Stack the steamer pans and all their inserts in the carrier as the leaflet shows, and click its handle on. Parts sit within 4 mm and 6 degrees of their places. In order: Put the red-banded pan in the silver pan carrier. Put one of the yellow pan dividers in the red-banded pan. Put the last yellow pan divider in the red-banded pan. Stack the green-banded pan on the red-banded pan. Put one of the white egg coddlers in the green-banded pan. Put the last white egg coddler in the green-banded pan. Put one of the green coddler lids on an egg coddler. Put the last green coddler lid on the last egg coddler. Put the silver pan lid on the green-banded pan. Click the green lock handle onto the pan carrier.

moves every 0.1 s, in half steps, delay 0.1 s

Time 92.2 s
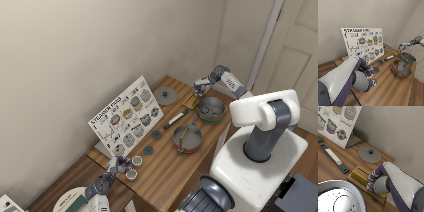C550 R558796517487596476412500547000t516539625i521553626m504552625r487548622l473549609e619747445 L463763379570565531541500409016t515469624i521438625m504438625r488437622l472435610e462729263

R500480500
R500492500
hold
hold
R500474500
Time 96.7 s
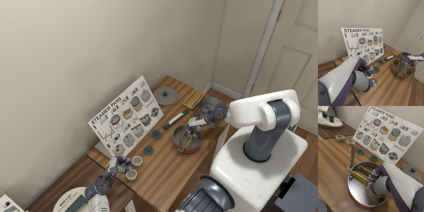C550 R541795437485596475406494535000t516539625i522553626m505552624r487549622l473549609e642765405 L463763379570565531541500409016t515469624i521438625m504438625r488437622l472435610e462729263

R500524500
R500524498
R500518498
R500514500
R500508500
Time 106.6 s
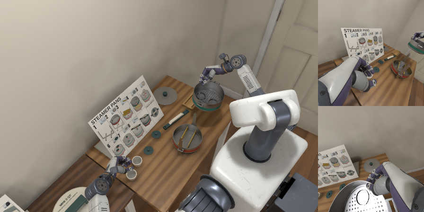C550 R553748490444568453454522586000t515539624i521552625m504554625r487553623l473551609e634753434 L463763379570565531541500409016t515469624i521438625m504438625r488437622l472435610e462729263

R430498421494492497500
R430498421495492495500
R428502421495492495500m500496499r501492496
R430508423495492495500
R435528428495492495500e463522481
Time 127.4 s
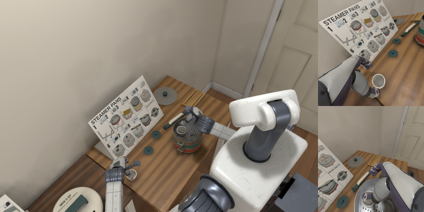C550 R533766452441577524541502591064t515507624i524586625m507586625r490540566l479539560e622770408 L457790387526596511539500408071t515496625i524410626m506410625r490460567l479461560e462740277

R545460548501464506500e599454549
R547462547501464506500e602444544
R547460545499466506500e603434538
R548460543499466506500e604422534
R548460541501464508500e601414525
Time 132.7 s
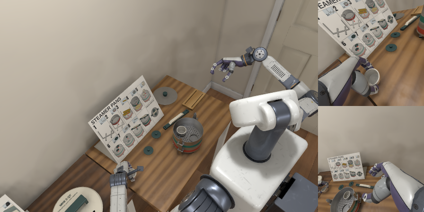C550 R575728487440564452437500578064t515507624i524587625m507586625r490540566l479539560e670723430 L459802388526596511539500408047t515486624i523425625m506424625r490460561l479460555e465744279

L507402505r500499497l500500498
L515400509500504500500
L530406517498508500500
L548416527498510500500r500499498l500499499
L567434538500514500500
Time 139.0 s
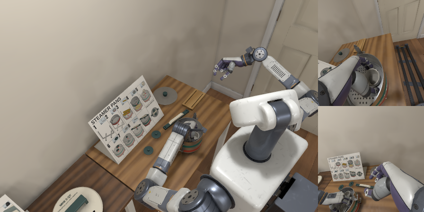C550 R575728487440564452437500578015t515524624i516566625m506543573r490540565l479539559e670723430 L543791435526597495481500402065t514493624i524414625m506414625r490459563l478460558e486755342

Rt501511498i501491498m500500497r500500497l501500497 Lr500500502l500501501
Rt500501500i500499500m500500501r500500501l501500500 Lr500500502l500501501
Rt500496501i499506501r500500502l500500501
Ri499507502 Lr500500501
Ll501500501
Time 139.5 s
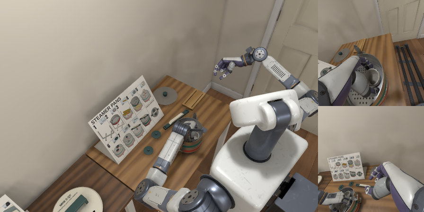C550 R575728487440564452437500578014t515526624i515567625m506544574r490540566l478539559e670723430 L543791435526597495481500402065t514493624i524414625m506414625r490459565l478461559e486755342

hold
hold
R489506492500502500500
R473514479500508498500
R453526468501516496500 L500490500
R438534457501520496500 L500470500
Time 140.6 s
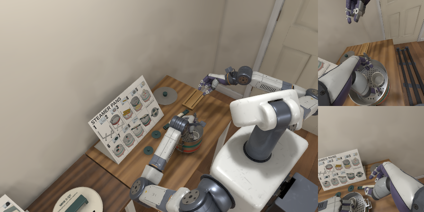C550 R552741470434568468459502591016t515525624i515568626m506544574r490540566l478539559e671720430 L539774432529596497484502401065t515493624i524414625m506414625r490459566l479461560e481752342

R422542444501526496500e432590517 L414470443501484482500
R422540446503526496500 L411486440501482482500
R422540446503526496500 L413492438501482482500
R420540444501526496500 L411494438501482480500e461488394
R420542444501524494500 L411494438501482480500
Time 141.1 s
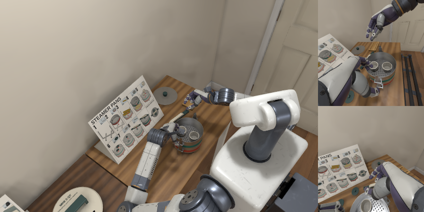C550 R529754454430571487484503599016t515525624i515568626m506544574r490540566l478539559e644750431 L515767415546589505502505400065t514493624i524414625m506414625r490459566l479461560e467751313

R422542446501524494500 L411496438501482480500
R422542446501524494500e381572451 L411496438501482480500
R424540446501524494500e385556448 L413494440501482482500
R424542446501526496500e390544443 L413494440501482482500
R422544444503526496500e395534439 L413496438501482480500
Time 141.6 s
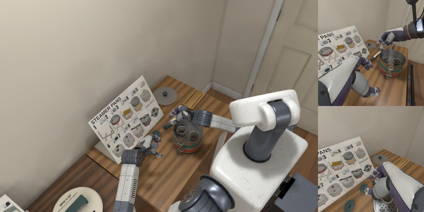C550 R510764441432574501504502600016t515525624i515568626m506544574r490540566l478539559e618766420 L494766400558580515518505402065t514493624i524414625m506414625r490459566l479461560e463746291

R422544444503524494500e399524438 L411496438501482480500
R424546446501524494500e407514439 L411496438501482482500
R430554449501522496500e417508441 L413494438501482482500
R440564457501518496500e438504449 L420496444503484482500
R457574468500514498500e460502459 L431496452503486484500
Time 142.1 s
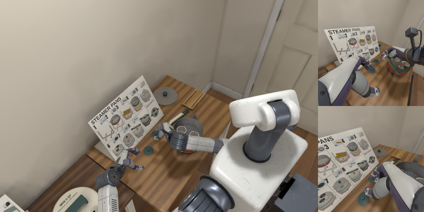C550 R489779426438576517527500596016t515525624i515568626m506544574r490540566l478539559e589772401 L469764383568568528537502407065t514493624i524414625m506414625r490459566l479461560e463733266

R475572481500508500500e482500473 L453496468500490490500
R491560494500504500500e500502488 L482500487499496496500
R500540500 L498500500
R502518500
hold
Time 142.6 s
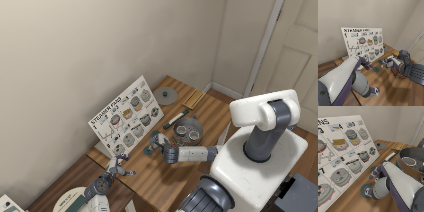C550 R485792424439576520531500595016t515525624i515568626m506544574r490540566l478539559e588772397 L463763379570564531541500409065t514493624i524414625m506414625r490459566l479461560e463731263

R500500500
hold
R498508502
R493522503
R489534504
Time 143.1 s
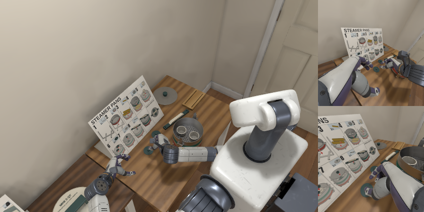C550 R485795424439577520531500595016t515525624i515568626m506544574r490540566l478539559e588772397 L463763379570564531541500409065t514493624i524414625m506414625r490459566l479461560e463731263

R485542504
R485542504
R487542504
R489536504
R491528505
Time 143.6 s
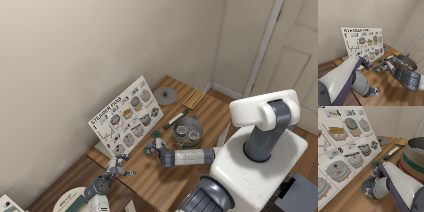C550 R481805425439577520531500595016t515525624i515568626m506544574r490540566l478539559e586772396 L463763379570564531541500409065t514493624i524414625m506414625r490459566l479461560e463731263

R493516503
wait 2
Rt499500500
hold
Rt499505500i500494500
hold
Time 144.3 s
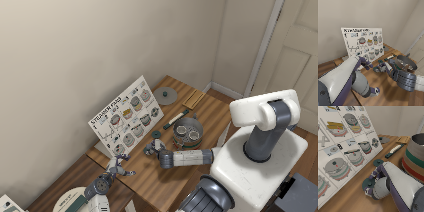C550 R480808426439576520531500595015t515525624i515568626m506544574r490540566l478539559e585772396 L463763379570564531541500409065t514493624i524414625m506414625r490459566l479461560e463731263

Ri500494500
Rt499504500i500494500
Rt500504500i501494500
Ri501493500
Rt499504500i500498499
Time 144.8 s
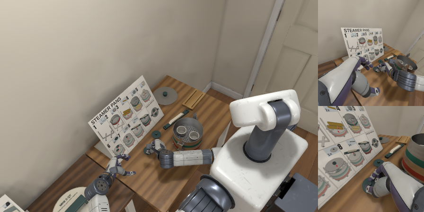C550 R480808426439576520531500595003t516532624i516558626m506544574r490540566l478539559e585772396 L463763379570564531541500409065t514493624i524414625m506414625r490459566l479461560e463731263

Rt499501500i500496499
Rt500505498i501493497m500500499r500500499
R500502500t500509497i502488496m500500497r500500497l501500497
Rt500512496i502487495
Ri502489496m500500497r500500497
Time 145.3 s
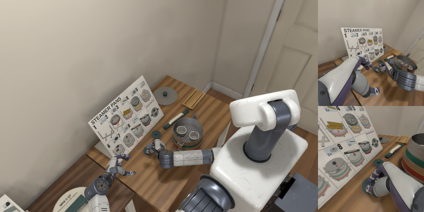C550 R480808426439576520531500595002t516533624i516556625m506544572r490540564l479539558e585772396 L463763379570564531541500409065t514493624i524414625m506414625r490459566l479461560e463731263

R500490500t500511497m500500497r500500497l501501498e501498508
R500472500t500507498i501492498m500500497l501501498e500498510
R500448502t500504499i500495499m500500497r500500497l500500498e499498508
R502428502m500500497r500501498l500500498e497498508
R511416504500498500500i501494498l500501499e502498513
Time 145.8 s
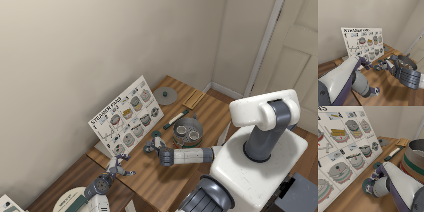C550 R481797426439576520531500595002t515533624i516556626m506544567r490540560l479540554e584771398 L463763379570564531541500409065t514493624i524414625m506414625r490459566l479461560e463731263

R527412509t501505499e511500516
R544416518500496500500t501507499r500501499e527502523
R561430525500496500500t501508498i501493498m500500499l500500499e544504528
R576446531500494500500t501510497i501492497m500501498r500501498e560504530
R585460535500494500500t501510497i501490497m500501498l500501498e576502531
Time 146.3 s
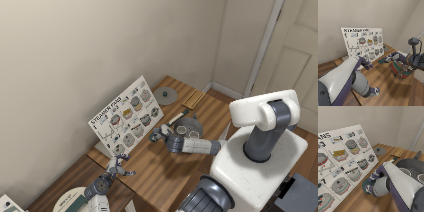C550 R492778430438577518528500596002t515533624i516556626m506544566r490542559l479541553e590772403 L463763379570564531541500409065t514493624i524414625m506414625r490459566l479461560e463731263

R589470538500494500500t501511497i502489496m500500498r500501498e584498533
R589476536500494500500i502488496m500500498e588494531
R589480536500492500500e596488531
R591488536500492500500t501510497i501491496e604480530
R580510532500494500500t501506498i501494498e602476519
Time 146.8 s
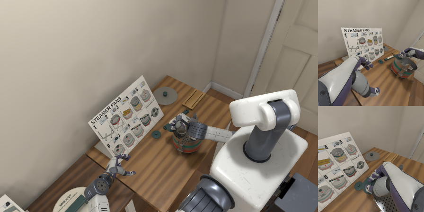C550 R518771441437577513521500598002t515533624i516555626m506545563r490543556l478542551e619769413 L463763379570564531541500409065t514493624i524414625m506414625r490459566l479461560e463731263

R561538525500496500500t501505499i501496499m500500501r499500501l500499501e590476505
R536552514m500499502e565482497
R515550507m500499503r500499502l501499502e536492492
R502534500i501494498
hold
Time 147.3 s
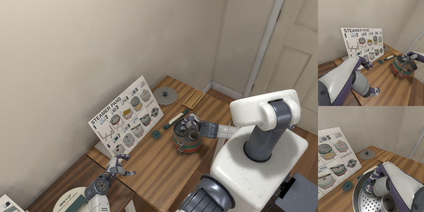C550 R527782444437576512519500598002t515533624i516556626m506544566r490542559l479541553e634766413 L463763379570564531541500409065t514493624i524414625m506414625r490459566l479461560e463731263

hold
hold
R500500502
R500502502502498500500
R502502502
R502506502
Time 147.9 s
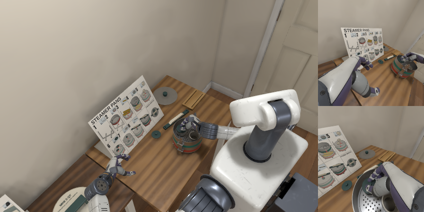C550 R527782444437576512518500598002t515533625i517556626m506544566r490542559l479541553e634765413 L463763379570564531541500409065t514493624i524414625m506414625r490459566l479461560e463731263

R500508502
R500510500
R500510498
R500510498
R500508500
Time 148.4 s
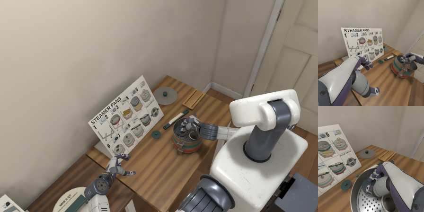C550 R527784445437576512518499598002t515533625i517556626m506544566r490542559l479541553e635766412 L463763379570564531541500409065t514493624i524414625m506414625r490459566l479461560e463731263

R500506500
hold
hold
Li499500500
Lt500502500i498497500m500505499
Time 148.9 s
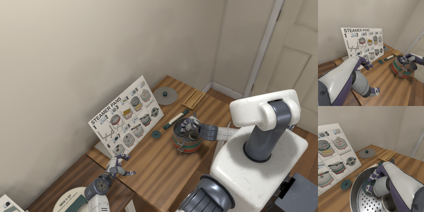C550 R527785445436576512518499598002t516533625i517556626m506544566r490542559l479541553e635766412 L463763379570564531541500409065t514493624i524414625m506414625r490459566l479461560e463731263

Lt500507501i496491501m499522490
Lt501514500i494485500m499535472
Lt501516499i494485498m500534460
Li495491498m501519463
Lm501506483
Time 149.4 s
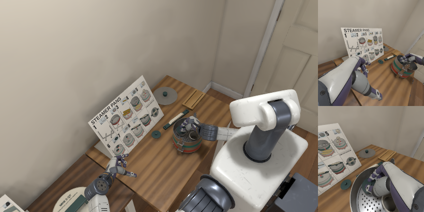C550 R527785445436576512518500598002t516533625i517556626m506544566r490542559l479541553e635766412 L463763379570564531541500409069t515509624i517396625m505454589r490459566l479461560e463731263

Lm501502493
Lm500500496
hold
Rt501506498i500495498
hold
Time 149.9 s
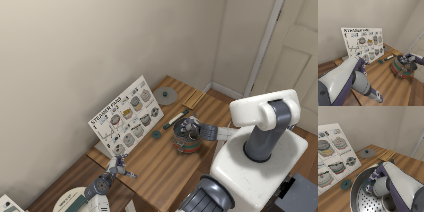C550 R527785445436576512518500598002t516533625i517556626m506544566r490542559l479541553e635766412 L463763379570564531541500409071t515512623i515396624m506457575r490459566l479461560e463731263

Lt500496501i500502501
Rt500502500i500498500 L506508515500498500500t500484501i500512501
Rt500499500i501500500 L514516539500496502500
Rt500497500i500502500 L524526563497494504500t500488500i500512500
Rt500495500i500504500 L529532582497490506500t500489500i500512500
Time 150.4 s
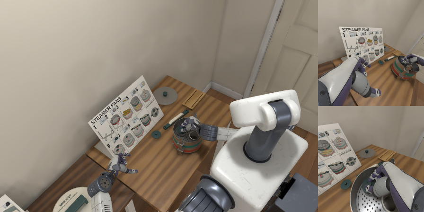C550 R527785445437576512518499598004t516532624i516558626m506544566r490542559l479541553e635766412 L465766386568565532543500410048t516496624i515409625m506457574r490459566l479461560e463736269

Rt500494500i499509499m500500502r500500502l500500502 L531536591497488506500t500486500i500512500
Rt499494500i499507499m500501503l500500503 L533538593497488508500t500487500i500512500
Rt498495500m500501504l500500503 L533538593497488508500t500490500i500512500
Ri499501500m500500502r500500502 L535538593497488506500t500492500i500511500
R500486500m500500502l500500502 L535538593497488506500t500499499i500503499
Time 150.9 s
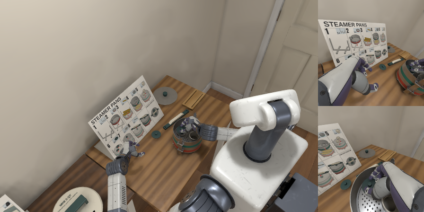C550 R527785445437576512518499598015t516525624i515566625m506545570r490542561l478540557e635766412 L474777411561570537552499415021t515479625i515429626m506457574r490459566l479461560e465748290

R500468500t499500500i500501500m500499504r500499505l501499503 L533540593495488507500t500501500i500502500
R503444505t500506499i500496499m500499503r500499503l501499502e491496519 L533538593495488507500t500499500i500503500
R510426510t500502500i500500501m500499502r500499503e491492529 L535540593497488508500t500493499i501509499m500500498r500500499l500500498
R528424525500500502500t500502500i500499500m500500501e510482534 L533538591497488508500t500499500i500501500m500500499r500501500l500501500
R548436543501500504500t500499500e541466535 L532536587497488506500t500498500i500502500m500500501
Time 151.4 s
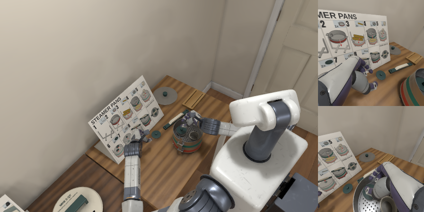C550 R530770447436576512518500598012t515527624i515565626m507543574r490540566l479539559e634764417 L482787436554574540560499420014t515475624i516435625m506457573r490460565l479461559e475758315

R566456556501500504500t500502500i500497499e572450531 L526530573497490506500i499497501r500500501l500500501
R575476561501500506500t501506499i501493499m500500498r500500498l500500499e591434524 L521524554497492506500
R576490564501500506500t501510498i501489498m500500497r500500497l500500497e601424515 L511514530
R576496566501500506500t500500501i500503501m500500501r500500501l500500501e598418507 L504506511
R576498566501500506500i499507501r500500502e591414499
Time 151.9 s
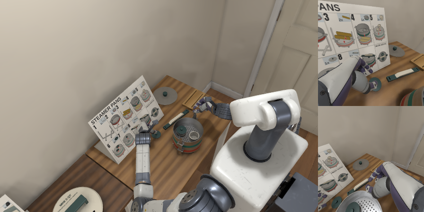C550 R549764464432573513518500598002t516534623i516557624m507543572r490540564l479539558e658746423 L487792449549577541564500423015t515475624i515432626m506457574r490460566l478461560e482760327

R576500566501502506500l500500502e580414495
R578500566501502506500e567422485
R578500568501500506500t500499500e557436475
R578498568503500507500e545448471
R576498566503502505500e537456474
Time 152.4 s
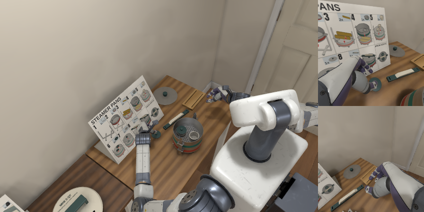C550 R569763482428568513518500598010t515529625i515564625m507544574r490540566l479539560e676726418 L487792449549577541565500424015t515474624i515432626m506457574r490460566l478461560e482760327

R576500566501502504500
R576500566501502506500
R569500558
R559500549501500504500e512478492 L500500500
R537498533e505492495
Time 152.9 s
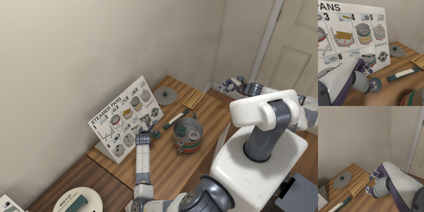C550 R588763498425565514519500598010t515529625i515564625m507544574r490540566l479539560e681717415 L487792449549577541565500424015t515474624i515432626m506457574r490460566l478461560e482760327

R514500513e501502496
R502500502e500504498
Re500502498
hold
hold
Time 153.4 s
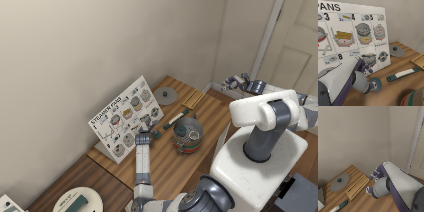C550 R590763500425564514519500598010t515529625i515564625m507544574r490540566l479539560e682717414 L486792449549577541565500424015t515474624i515432626m506457574r490460566l478461560e482760327

L504516503
L507530507
L511540508
L512544510
L512544510
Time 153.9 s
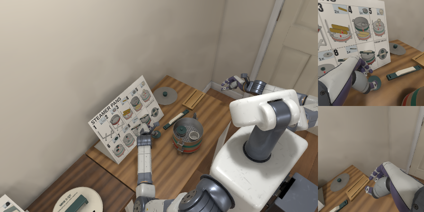C550 R590763500425564514519500598010t515529625i515564625m507544574r490540566l479539560e682717414 L488799450549577541564500424015t515474624i515432626m506457574r490460566l478461560e484761328

L513540508
L509532506
L505524505
L504512503
hold
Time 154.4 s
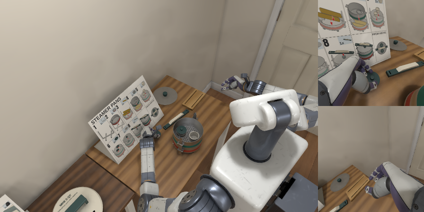C550 R590763500425564514519500598010t515529625i515564625m507544574r490540566l479539560e682717414 L491807452549577541564500424015t515474624i515432626m506457574r490460566l478461560e488762331

hold
Lt499496500i500506499
hold
Lt499496500i500506500
Lt499496500i500504500
Lt499496500i500504500
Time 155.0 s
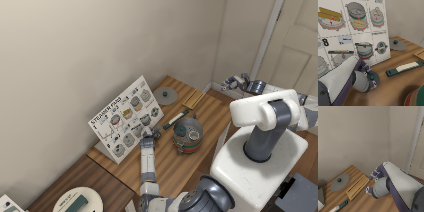C550 R590763500425564514519500598010t515529625i515564625m507544574r490540566l479539560e682717414 L491807452549577541565500424009t516471624i515437625m506457575r490460566l478461560e488762331

Lt499496500i500505500
Lt499496500i501505500
Lt499496500i500500499
Lt499499500i500501500
Lt499496498i501506498m500500499r500500499l500500499
